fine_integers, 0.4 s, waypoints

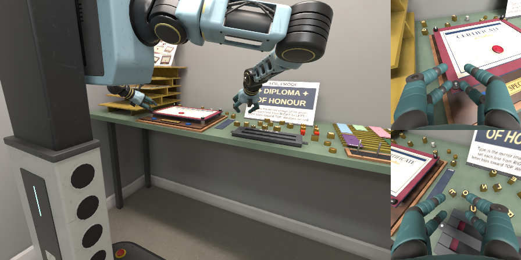R 556 -288 914, 69 32 -64, 42 -91 0, 35, tips 18 -26 131, 19 25 131, -19 25 131, -19 -25 131. L 518 220 872, 79 -28 -54, -34 -94 -1, 27, tips 18 22 131, 19 -22 131, -19 -14 131, -19 14 131. Base. Camera -349 -519 1074, 85 45 -29, 47 -88 2
55647,-28780,91352,-26293,-5770,-12239,3490,1849,-2566,13143,1857,2544,13125,-1857,2511,13121,-1857,-2529,13142,51800,22025,87247,25898,-4544,14085,2732,1848,2174,13119,1857,-2178,13135,-1857,-1431,13106,-1857,1412,13090,0,0,0

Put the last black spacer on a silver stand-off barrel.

55666,-28782,91338,-26291,-5776,-12256,3456,1849,-2592,13143,1857,2518,13123,-1857,2558,13098,-1857,-2554,13159,51808,22044,87047,25893,-4540,14087,2724,1848,2094,13120,1857,-2137,13152,-1857,-1331,13106,-1857,1312,13090,1,2,0
